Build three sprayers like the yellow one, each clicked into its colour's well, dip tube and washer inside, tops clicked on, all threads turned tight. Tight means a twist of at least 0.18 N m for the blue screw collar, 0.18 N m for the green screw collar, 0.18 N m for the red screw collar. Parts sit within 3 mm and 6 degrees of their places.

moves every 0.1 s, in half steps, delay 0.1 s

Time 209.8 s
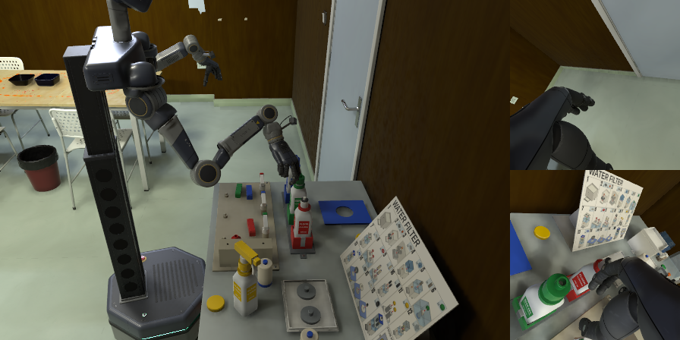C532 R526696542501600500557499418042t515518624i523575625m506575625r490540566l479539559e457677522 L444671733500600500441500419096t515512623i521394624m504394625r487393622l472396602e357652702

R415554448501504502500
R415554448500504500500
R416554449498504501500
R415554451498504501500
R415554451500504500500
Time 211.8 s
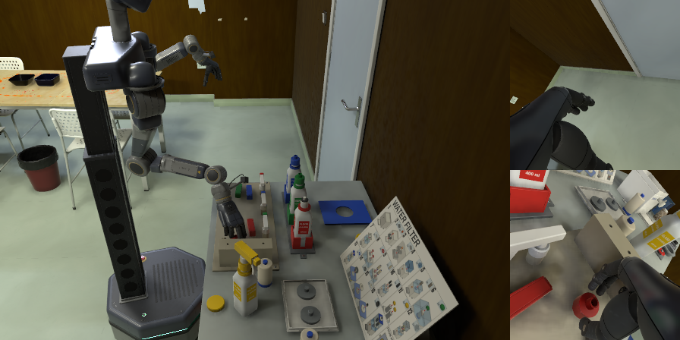C532 R482741515500600500550500414039t515519624i523573625m506573625r490540566l479539559e393689561 L444671733500600500441500419096t515512623i521394624m504394625r487393622l472396602e357652703

Rt500503500i500496500m500495500
Rt500503500i500496500
R499500498t500498500i500496500m500501500
Rt500500501i500501500m500499500
Rt500505499i500499499m500497499r500500499
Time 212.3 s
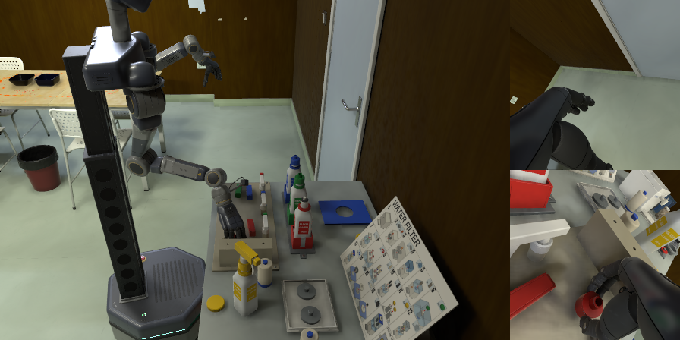C532 R482744515500600500551500414033t515520624i524568625m506569625r490540566l479539559e393689561 L444671733500600500441500419096t515512623i521394624m504394625r487393622l472396602e357652703

Rt501509499i500497499m500495499r500500497l500500497
Rt500505499i500498500m500498499
Rt500505499m500497499r500500497
R498498497t500506499i499497500m500496499r500500497l501501498
R498484497500494500500i499497499l501501498
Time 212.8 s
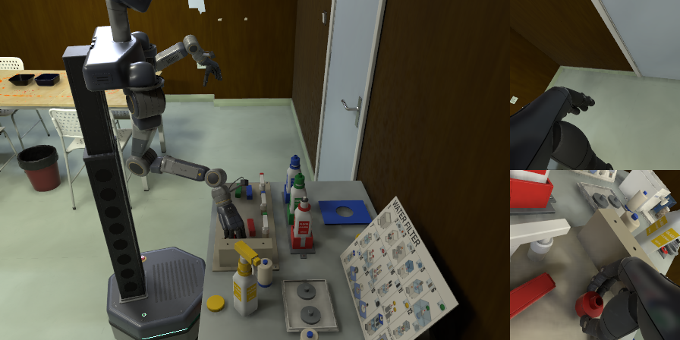C532 R482744515500600500551500414031t515522624i524569625m506568625r490540563l478539556e393689561 L444671733500600500441500419096t515512623i521394624m504394625r487393622l472396602e357652703

R500468497500484500500t500508499i499495499m500495499r500500497l501501498
R504452499502466499500m500495499r500500497l500500498
R509440499502452499500l500500498
R516432498500442500500t501509498r500501498l500500498
R523432498500438500500i500496499m500495498r500501498l500501498
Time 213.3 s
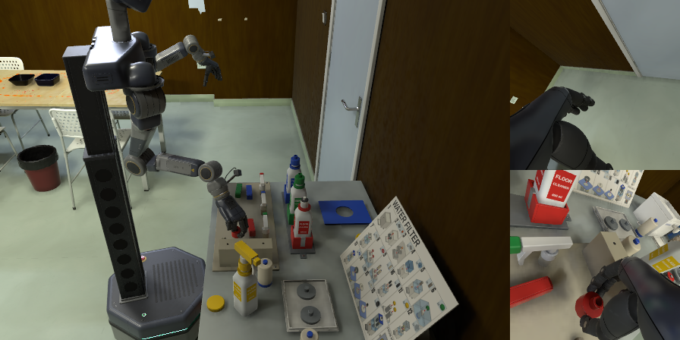C532 R483732515500600500573500432030t515522624i523568625m506568625r490540559l479540553e391688561 L444671733500600500441500419096t515512623i521394624m504394625r487393622l472396602e357652703

R533436498500436500500t501510498
R540440498500436500500m500494498r500501499l500501499
R549446499500436500500t501511498i499495499
R556448499500436500500r499501499
R562452500500438500500r499501499
